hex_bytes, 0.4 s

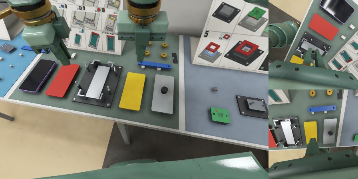R 18 274 276, 0 100 -1, 100 0 -2, 0. L -202 274 268, 0 100 0, -13 0 99, 13. Base. Camera 1258, 0 86 51, 100 0 0

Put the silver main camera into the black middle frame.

800800800800800800FFF8057FE7FB8077FB800E9C8219DBAC0
